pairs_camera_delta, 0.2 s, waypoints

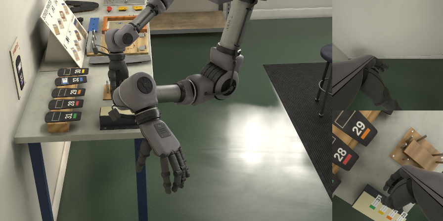R -202 -61 1976, 5 90 -44, -2 44 90, 14, tips 15 33 124, 22 62 125, 5 62 125, -11 40 66, -27 38 60. L -28 165 1242, -11 93 36, -70 -33 64, 96, tips 15 12 123, 26 -105 124, 5 -106 125, -16 -106 122, -40 -102 103. Base. Camera 1040, -1 -86 -52

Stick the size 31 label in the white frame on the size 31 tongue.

R: position x=+0 y=+1 z=+0 rotation rx=+0.0 ry=+0.0 rz=+0.1 grip=-1 thumb thumb_x=+0 thumb_y=+0 thumb_z=+0 index index_x=+0 index_y=+0 index_z=+0 middle middle_x=+0 middle_y=+0 middle_z=+0 ring ring_x=+0 ring_y=+0 ring_z=+1 little little_x=+0 little_y=+0 little_z=+0 | L: position x=+0 y=+0 z=+0 | base forward=+0 left=+0 turn_left=+0.0
